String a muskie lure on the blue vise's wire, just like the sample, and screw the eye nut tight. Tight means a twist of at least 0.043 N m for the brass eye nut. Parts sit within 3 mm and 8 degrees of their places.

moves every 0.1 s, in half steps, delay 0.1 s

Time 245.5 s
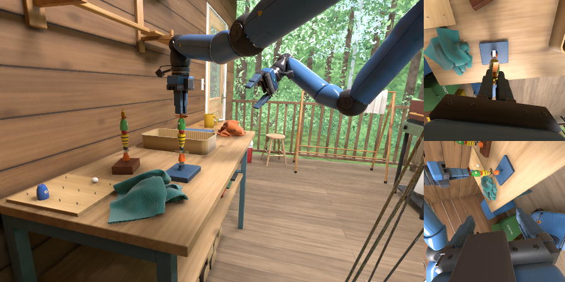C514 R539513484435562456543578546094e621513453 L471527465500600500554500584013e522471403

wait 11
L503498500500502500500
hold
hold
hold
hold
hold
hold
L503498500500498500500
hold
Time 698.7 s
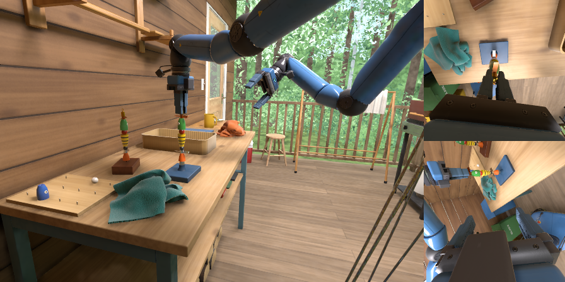C514 R539513484435562456543578546094e621513453 L472527466500600500553500585013e522471403

hold
L501500499500500500500
hold
hold
hold
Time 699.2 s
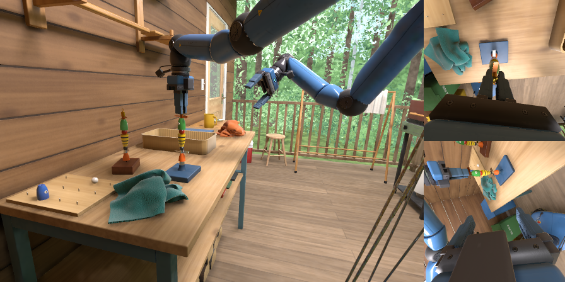C514 R539513484435562456543578546094e621513453 L472527466500600500554500584013e522470403

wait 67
L500500500500498500500
hold
hold
hold
hold
L501500499500502500500
hold
hold
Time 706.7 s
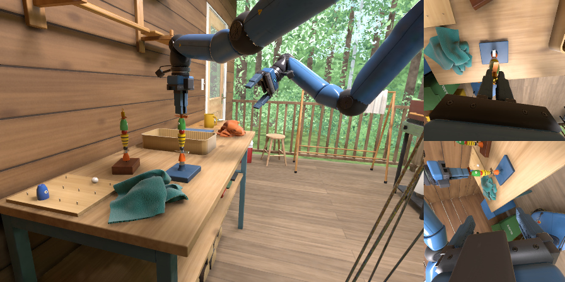C514 R539513484435562456543578546094e621513453 L472527466500600500554500584013e522470403

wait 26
L500500500500498500500
hold
hold
hold
hold
hold
hold
L501500499500502500500
hold
